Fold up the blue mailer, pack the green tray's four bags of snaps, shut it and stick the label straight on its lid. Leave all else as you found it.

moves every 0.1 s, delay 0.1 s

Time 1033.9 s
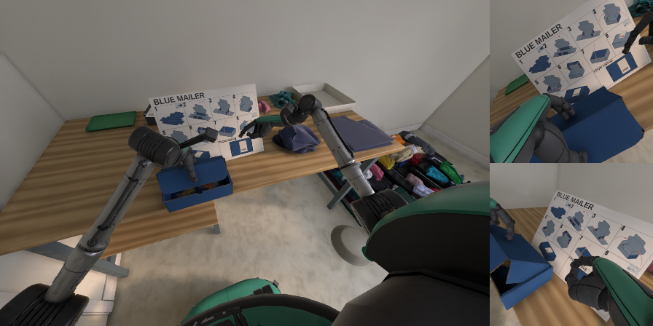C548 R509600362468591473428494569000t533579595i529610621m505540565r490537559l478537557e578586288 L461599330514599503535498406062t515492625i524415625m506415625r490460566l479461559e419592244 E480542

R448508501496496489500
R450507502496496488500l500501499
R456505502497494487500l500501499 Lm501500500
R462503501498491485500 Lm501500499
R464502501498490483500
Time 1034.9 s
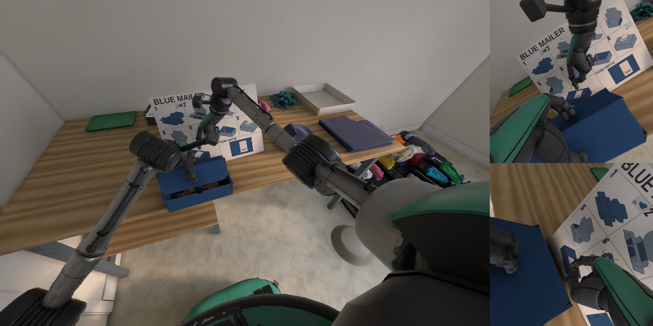C548 R469606363523590462421540547000t533578594i529610621m505540564r490538559l478538555e536565310 L461598329512599509535504407063t515492624i524415625m506415625r490460566l479461559e419592242 E480542

R486526480 L501499498508499504500t500499501
R494522481 L501499498508499504500
R499513488 L501499498509499503500t499499501
L501499498508499503500
L501500498505499502500
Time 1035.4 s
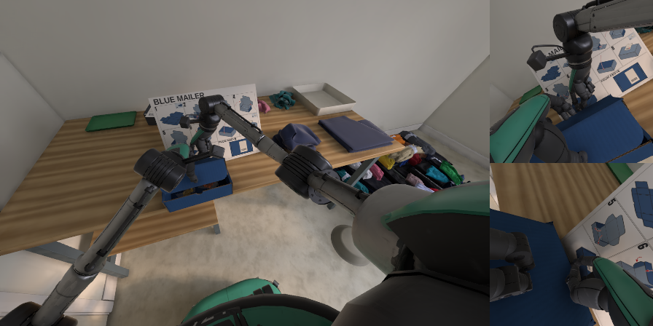C548 R464616355525589463421542546000t533578594i529610621m505540564r490538559l478538555e532570306 L461597329506597524537521409062t515492625i524415625m506415625r490460566l479461559e417594237 E480542

R500500500
hold
hold
L499506504
L497512507
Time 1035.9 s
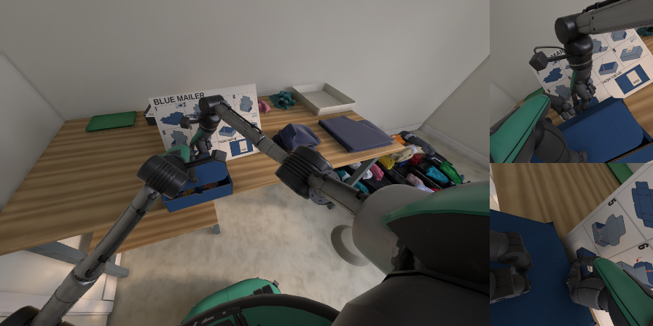C548 R464616355525589463421541546000t533578594i529610621m505540564r490538559l478538555e532570306 L461597329504596527537524410061t514491625i524415625m506415625r490460566l479461559e417594236 E480542

L496515509t501500499
L496515509
L496514509
L497514508
L498514506
